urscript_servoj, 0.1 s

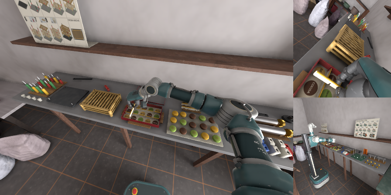R joints 76 20 -85 93 84 -49 -14, 508 151 57, 5 8 -100, 13 99 8, 0, tips 15 39 124, 24 52 125, 7 52 125, -10 42 56, -22 42 51. Torso joints 640. Base. Head 9 46. Camera 134 11 543, 69 10 -72, 15 -99 0
servoj([1.3316, 0.3572, -1.4850, 1.6174, 1.4672, -0.8599, -0.2493])
rq_move(255)
set_thumb([0.015, 0.039, 0.124])
set_index([0.024, 0.052, 0.125])
set_middle([0.007, 0.052, 0.125])
set_ring([-0.010, 0.042, 0.056])
set_little([-0.022, 0.042, 0.051])
set_torso([0.640])
set_base([0.000, 0.000, 0.0000])
set_head([0.1487, 0.7984])

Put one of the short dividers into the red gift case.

servoj([1.3206, 0.3360, -1.4826, 1.5963, 1.4914, -0.8619, -0.3043])
set_thumb([0.016, 0.049, 0.121])
set_index([0.023, 0.048, 0.123])
set_middle([0.006, 0.047, 0.123])
set_ring([-0.011, 0.043, 0.056])
set_little([-0.021, 0.041, 0.051])
set_base([0.000, 0.000, -0.0001])
